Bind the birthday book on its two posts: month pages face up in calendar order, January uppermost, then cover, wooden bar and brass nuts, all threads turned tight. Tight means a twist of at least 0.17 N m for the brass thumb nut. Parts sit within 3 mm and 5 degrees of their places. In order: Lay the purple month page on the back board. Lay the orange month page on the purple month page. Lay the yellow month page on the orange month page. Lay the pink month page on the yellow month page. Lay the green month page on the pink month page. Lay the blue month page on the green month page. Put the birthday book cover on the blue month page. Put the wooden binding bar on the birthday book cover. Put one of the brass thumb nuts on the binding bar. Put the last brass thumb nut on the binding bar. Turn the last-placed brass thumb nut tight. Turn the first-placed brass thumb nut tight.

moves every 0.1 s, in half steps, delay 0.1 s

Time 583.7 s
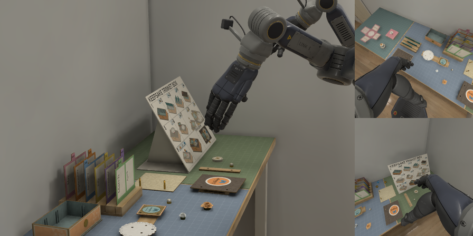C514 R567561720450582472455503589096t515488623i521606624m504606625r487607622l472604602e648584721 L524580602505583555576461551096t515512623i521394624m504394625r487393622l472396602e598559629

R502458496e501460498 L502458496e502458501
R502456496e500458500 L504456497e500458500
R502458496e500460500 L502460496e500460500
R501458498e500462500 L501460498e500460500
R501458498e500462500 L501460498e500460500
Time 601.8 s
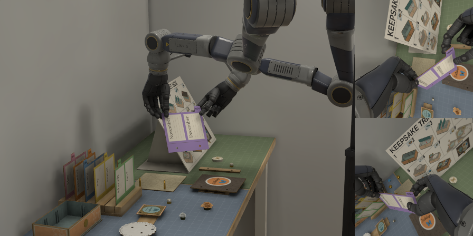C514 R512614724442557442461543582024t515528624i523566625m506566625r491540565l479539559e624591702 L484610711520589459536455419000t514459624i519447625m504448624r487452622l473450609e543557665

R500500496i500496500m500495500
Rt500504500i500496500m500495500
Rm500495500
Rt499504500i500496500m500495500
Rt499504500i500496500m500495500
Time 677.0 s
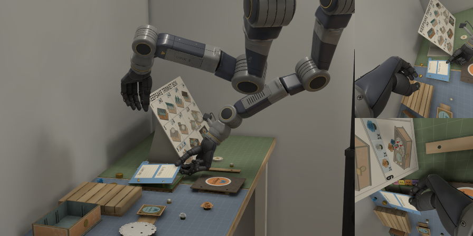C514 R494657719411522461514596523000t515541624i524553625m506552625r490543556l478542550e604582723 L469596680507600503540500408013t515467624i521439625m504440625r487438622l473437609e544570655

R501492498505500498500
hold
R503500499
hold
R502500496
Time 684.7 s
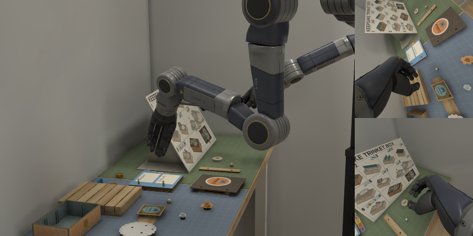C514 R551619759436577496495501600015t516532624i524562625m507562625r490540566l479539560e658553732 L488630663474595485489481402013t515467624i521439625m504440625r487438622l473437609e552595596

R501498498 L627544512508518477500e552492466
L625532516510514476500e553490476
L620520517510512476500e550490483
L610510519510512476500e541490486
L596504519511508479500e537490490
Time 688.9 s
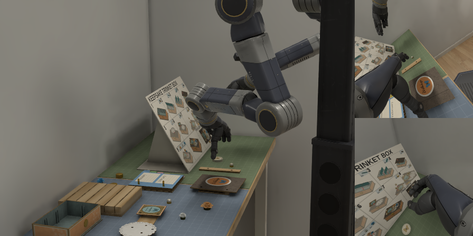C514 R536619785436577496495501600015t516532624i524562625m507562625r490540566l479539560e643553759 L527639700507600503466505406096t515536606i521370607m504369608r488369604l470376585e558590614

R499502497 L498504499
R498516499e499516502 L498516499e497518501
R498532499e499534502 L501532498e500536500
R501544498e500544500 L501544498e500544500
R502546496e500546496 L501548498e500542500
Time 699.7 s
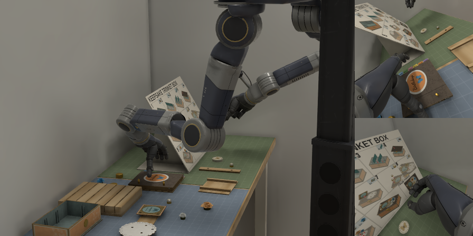C514 R536635786436577496495501600015t516532624i524562625m507562625r490540566l479539560e643568759 L477652711513599500472504404096t515535608i521371608m504371610r488371606l471380589e511606630

L569448498l499496496
L592472501500500504500
L600492507500500504500
L599498527500500504500
L590500545499500506500
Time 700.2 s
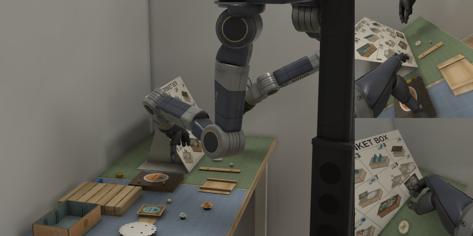C514 R536634785436577496495501600015t516532624i524562625m507562625r490540566l479539560e643568759 L500645714509600500472503404096t515535608i521371608m504371610r487371605l470376585e525609626

L581500560501500507500
L577500569501500507500
L576500571501500507500
L575502568502500505500
L567520562502500505500
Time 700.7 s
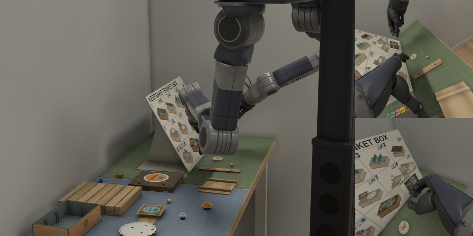C514 R536635786436577496495501600015t516532624i524562625m507562625r490540566l479539560e643568759 L522646733503600499472500404096t515535608i521371608m504371610r487371605l470376585e519608633

L555540551502500505500
L532554530
L509556509
L499536497
hold
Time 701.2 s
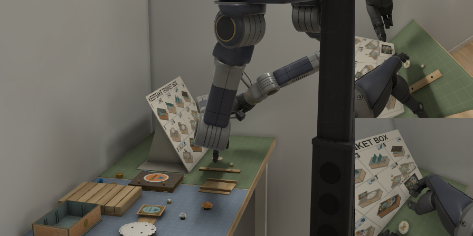C514 R536635786436577496495501600015t516532624i524562625m507562625r490540566l479539560e643568759 L530658740500600499472500404096t515535608i521371608m504371610r487371605l470376585e517607639

L499500497
hold
hold
Lt500498502i499503503m500507503r500502501
Lt503492507i497510509m499539506r499518507l501508508
Lt500484512i495517513m500571489r500565502l504541521
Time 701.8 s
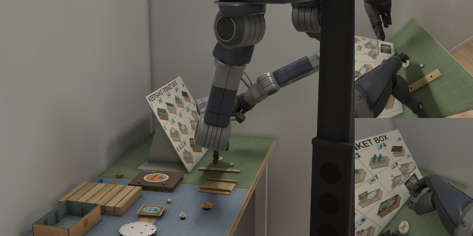C514 R536635786436577496495501600015t516532624i524562625m507562625r490540566l479539560e643568759 L530658740500600500472500404096t516532610i520375612m504386614r487377608l470378587e517607638

Lt499482512i496515510m502570465r502579475l507574505
Lt501486508i497514507m503542460r503560453l507572470
Lt501492504l506539455
Lt500496501m500503492r501505483l501508472
Ll500500490
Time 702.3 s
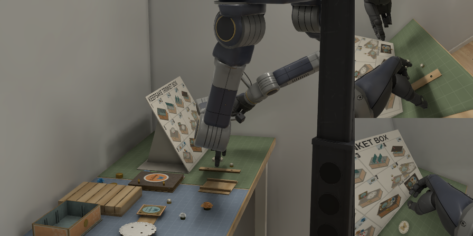C514 R536635786436577496495501600015t516532624i524562625m507562625r490540566l479539560e643568759 L530658740500600500472500404072t516512623i515394624m506457575r490459568l478461562e517607638

Lt499491501i500504501r500500498l500500497
L499502497t499485501i500512502l501500498
L499506497t499484497i500512501
L500508500t500486490i500513495
L500508500t501487484i500512489
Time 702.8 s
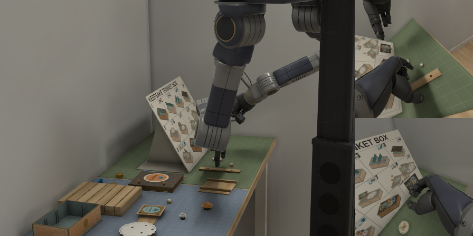C514 R536635786436577496495501600015t516532624i524562625m507562625r490540566l479539560e643568759 L529659740500600500472500404045t515493620i515410624m506457575r490459566l479461560e517607639

L501508498t501490486i501513483
L501508498t500492492i501510488
L499508497t500497497i501509494
L499508497t501495500i501503499
L501508498t500499500i500501499
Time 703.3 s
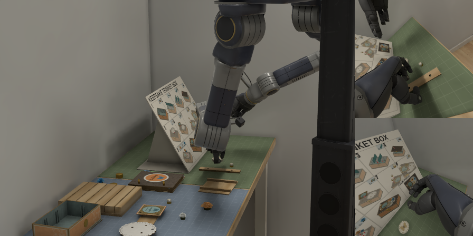C514 R536635786436577496495501600015t516532624i524562625m507562625r490540566l479539560e643568759 L529662741500600500472500404024t516481606i516427608m506457575r490459566l479461560e517607639

L501508498t500497500i500503499m500500498r500500499l500500499
L500508500t500501500i500501500m501500500r500501500
L500510500t500499499i500503499m500500499r500500499
L499522497t500499500i500500501m500500501r500500501
L500534496i500503500m500500499r501500500
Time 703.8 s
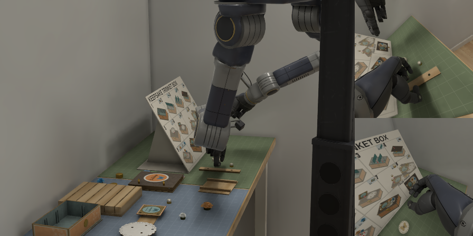C514 R536635786436577496495501600015t516532624i524562625m507562625r490540566l479539560e643568759 L529666741500600500472500404021t516479606i517429607m506457574r490460566l478461559e517606639

L502534496i500499500m500500501r500500501l500500501
L501524498i500499500
L499512497
hold
hold
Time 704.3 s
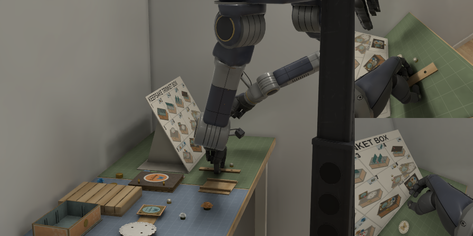C514 R536634785436577496495501600015t516532624i524562625m507562625r490540566l479539560e643568759 L529671741500600500472500404020t516478606i517429607m506457575r490460566l478461560e517606640

hold
Lt501495500i500504501
hold
hold
Li500505500
Lt500498500
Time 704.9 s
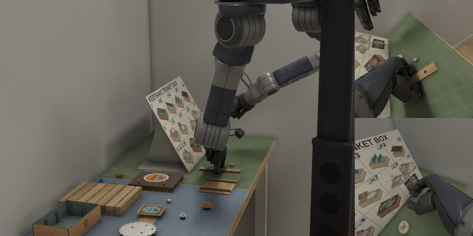C514 R536635786436577496495501600015t516532624i524562625m507562625r490540566l479539560e643568759 L529671741500600500472500404014t517474606i517432607m506457575r490460566l478461560e517606640

Lt500498500i500504500
Lt500497501i500504501
Li500504501
Lt500501500i500500501
Lt500499499i500502499m500500498r500500499l501500499
Lt500497498i500503498m500500497r500500497l501500497
Lm500500497
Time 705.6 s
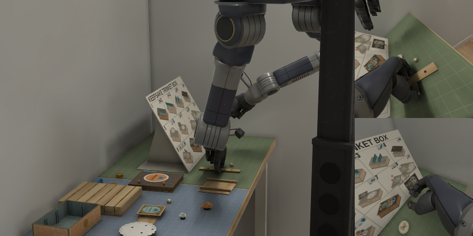C514 R536635786436577496495501600015t516532624i524562625m507562625r490540566l479539560e643568759 L529671741500600500472500404011t517472606i518436607m506457573r490460566l479461559e517606640

Lt500497499i500504499m500500497r500500497l501500497
Lm500500497r500500497
Lm500500497r500500497l500500498
Lm500500497r500500497l500500498
hold
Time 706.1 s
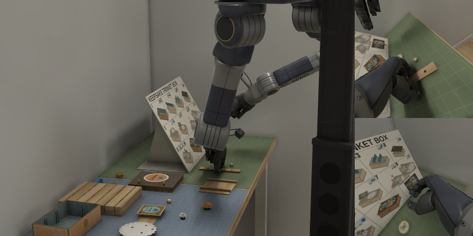C514 R536635786436577496495501600015t516532624i524562625m507562625r490540566l479539560e643568759 L529671741500600500472500404010t517471606i518436607m506457568r490460561l479461555e517606640

L500502496t501495498i501507498m500500497r500499498l500499498
L502498496t501491496i502510496m500499498
L502488496t501490496i502511496m500499498r500499498l500499498
L500478496m500499498r500499498
L500468496i502511495l500499498
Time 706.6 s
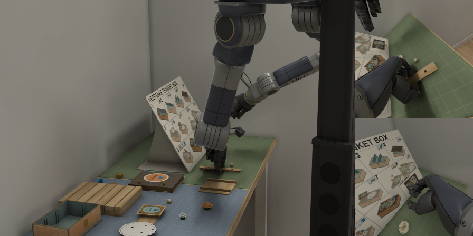C514 R536635786436577496495501600015t516532624i524562625m507562625r490540566l479539560e643568759 L529669741500600500472500404010t518471606i518436608m506455564r490459558l478459552e517606640

L501456498t501489495m500500498r500499499
L499440497r500499499e489498499
L497422494
L479424475
L455448447
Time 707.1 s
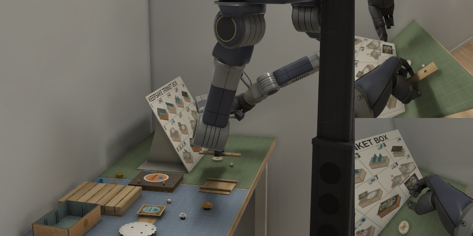C514 R536635786436577496495501600015t516532624i524562625m507562625r490540566l479539560e643568759 L527652739500600500472500404010t518471607i518436608m506455563r490458556l478458551e516607637

L439472427
L433492417
L426502421
L418504432
L408506447
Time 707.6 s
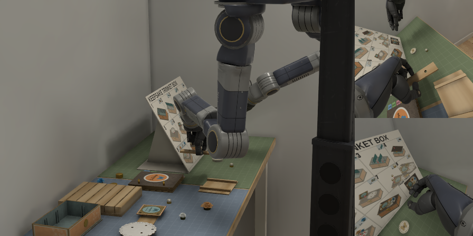C514 R536634785436577496495501600015t516532624i524562625m507562625r490540566l479539560e643568759 L505649718500600500472500404010t518471607i518436608m506455563r490458556l478458551e527610625

L398506462
L393504471
L394502474
L399506477499500502500
L409514480
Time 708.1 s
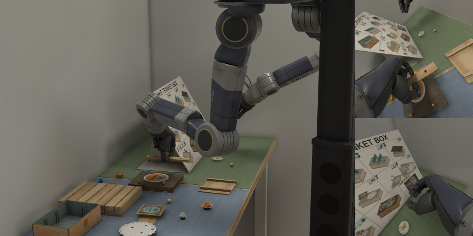C514 R536635786436577496495501600015t516532624i524562625m507562625r490540566l479539560e643568759 L479650711500600500472500404010t518471607i518436608m506455563r490458556l478458551e516608628

L430524484
L461538489500498500500
L485534494
L497516496
L501502498
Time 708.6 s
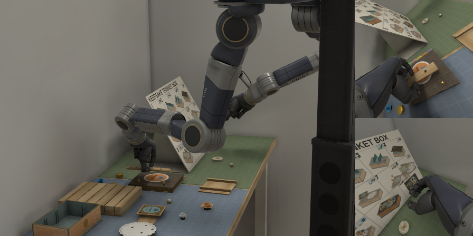C514 R536635786436577496495501600015t516532624i524562625m507562625r490540566l479539560e643568759 L469657709500600500472500404010t518471607i518436608m506455563r490458556l478458551e511606629

hold
hold
L505502482
L510506464
L511506458
L509506462501502498500
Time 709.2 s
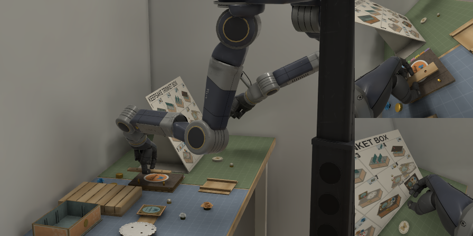C514 R536635786436577496495501600015t516532624i524562625m507562625r490540566l479539560e643568759 L470659704500600500472500404010t518471607i518436608m506455563r490458556l478458551e516608627

L506512471499502497500
L504516484
L502514492
L499508497
L501506498
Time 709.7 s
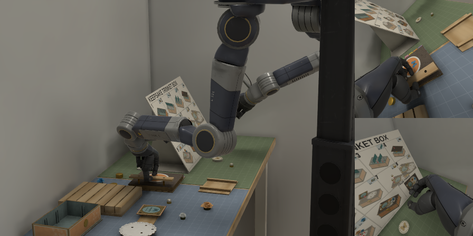C514 R536635786436577496495501600015t516532624i524562625m507562625r490540566l479539560e643568759 L471662699501600499472500404010t518471607i518436608m506455563r490458556l478458551e518608626

L501506498
L501506498
L501506498
hold
hold
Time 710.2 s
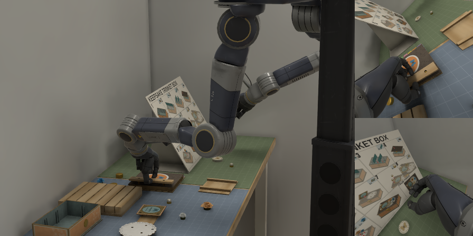C514 R536635786436577496495501600015t516532624i524562625m507562625r490540566l479539560e643568759 L471664699501600499472499404010t518471607i518436608m506455563r490458556l478458551e518608626

hold
L500500500
L499500502
L499502502
L500504500
L502502496
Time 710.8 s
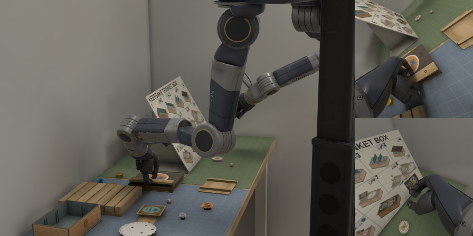C514 R536635785436577496495501600015t516532624i524562625m507562625r490540566l479539560e643568759 L471664700501600499472500404010t518471607i518436608m506455563r490458556l478458551e517608626

L503502495
L503502495
L503502495
L503500495
L503502495
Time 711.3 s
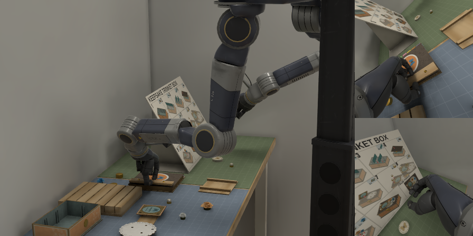C514 R536635786436577496495501600015t516532624i524562625m507562625r490540566l479539560e643568759 L471665699501600499472500404010t518471607i518436608m506455563r490458556l478458551e518608626

L501504498
L500504500
L500502500
hold
hold
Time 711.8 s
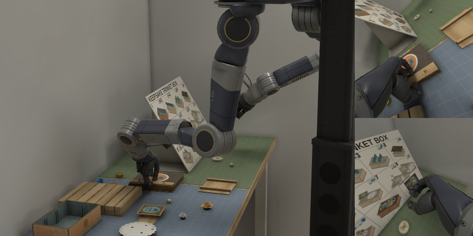C514 R536635786436577496495501600015t516532624i524562625m507562625r490540566l479539560e643568759 L471666699501600499472500404010t518471607i518436608m506455563r490458556l478458551e518608626

Lt500492497i501509496
L499498497t500497499i500503499
Lt500501500i500499500
L501496498t500503500i500498500
L501494498t500504500i500496500
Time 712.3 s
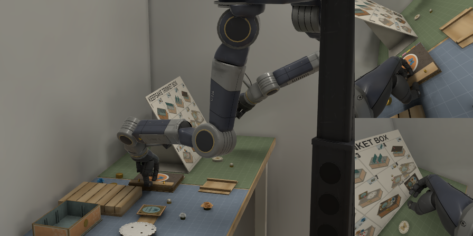C514 R536635786436577496495501600015t516532624i524562625m507562625r490540566l479539560e643568759 L471665699501600499472500404012t518472607i518435608m506455563r490458556l478458551e518608626

L501490498t499505500i499494500m500500501r500500501l500500501
L501476498t499505500i499494500m500501506r500501502l500501504
L501460498t499503500m500502507r500502506l500501503
L501442498m500501507r500501504l501502505
L501430498500498500500m500500506l500500503
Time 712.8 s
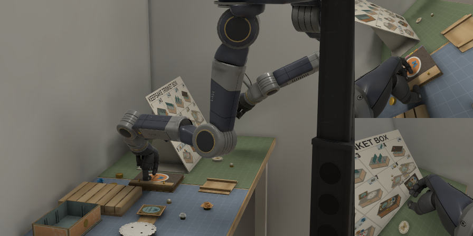C514 R536635786436577496495501600015t516532624i524562625m507562625r490540566l479539560e643568759 L471657699501600499472500404020t517478607i517428608m506457570r490459561l478460555e518608626

L505432498500488500500r500500502l500500503
L510444498500478500500
L508468502500470500500r500500502
L500490509500466500500r500500502l501500501
L483500523500466500500
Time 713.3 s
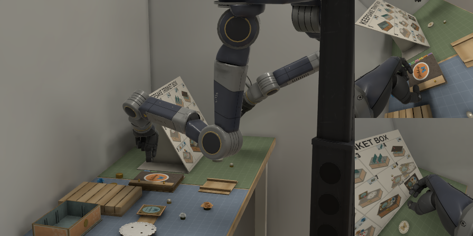C514 R536634785436577496495501600015t516532624i524562625m507562625r490540566l479539560e643568759 L472645701501600499497499400021t517478607i517428608m506457574r490459564l478460558e523609625

L465500536500466500500m500500501r500500502
L454500546502466501500l500501501
L450500548502464501500
L447498549501464503500e451486520
L447498549499466502500
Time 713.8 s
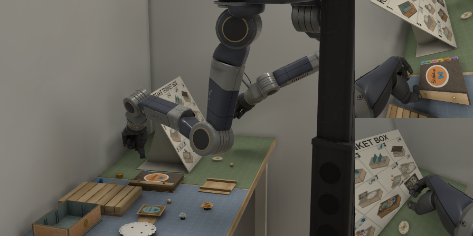C514 R535635786436577496495501600015t516532624i524562625m507562625r490540566l479539560e643568759 L460645713501600500527499404021t517478607i517428608m506457574r490459566l478461559e513607630

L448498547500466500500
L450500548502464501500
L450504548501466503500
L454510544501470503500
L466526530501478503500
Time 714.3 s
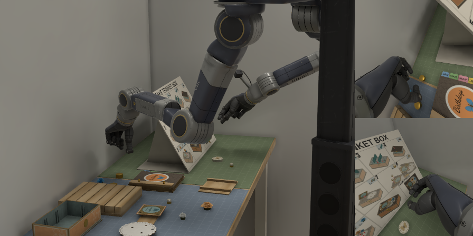C514 R536635786436577496495501600015t516532624i524562625m507562625r490540566l479539560e643568759 L445647728500600499557499418021t517478607i517428608m506457575r490459566l478461559e502601640

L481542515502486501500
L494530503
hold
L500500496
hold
